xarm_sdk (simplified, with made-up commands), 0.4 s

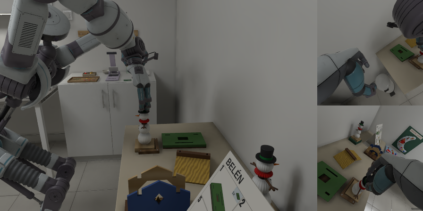R 606 -282 197, 1 0 -100, 4 -100 0, 21, tips 21 37 153, 34 78 154, 9 78 154. L 588 23 323, 0 1 -100, -99 12 0, 41, tips 22 -16 147, 22 -101 148, 9 -54 93. Base. Camera 549 -1213 522, 12 94 -33, 99 -13 -1
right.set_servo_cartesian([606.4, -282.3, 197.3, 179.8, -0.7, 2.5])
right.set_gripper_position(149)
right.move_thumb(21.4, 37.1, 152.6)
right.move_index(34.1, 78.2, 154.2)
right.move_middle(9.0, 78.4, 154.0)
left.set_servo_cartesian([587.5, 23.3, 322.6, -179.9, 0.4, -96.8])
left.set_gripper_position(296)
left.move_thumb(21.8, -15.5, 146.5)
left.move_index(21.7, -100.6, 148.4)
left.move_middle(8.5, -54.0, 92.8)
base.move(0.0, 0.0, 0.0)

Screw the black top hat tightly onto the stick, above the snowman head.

right.set_servo_cartesian([606.0, -282.9, 195.4, 179.8, 0.0, -4.1])
right.set_gripper_position(45)
right.move_thumb(21.4, 53.1, 148.6)
right.move_index(32.7, 70.2, 152.0)
right.move_middle(9.0, 70.4, 151.1)
left.set_servo_cartesian([587.0, 23.2, 322.9, -179.9, 0.4, -96.8])
left.set_gripper_position(295)
left.move_thumb(21.7, -15.2, 146.6)
left.move_index(21.7, -100.8, 148.4)
left.move_middle(8.5, -54.0, 92.9)
base.move(0.0, 0.2, 0.0)
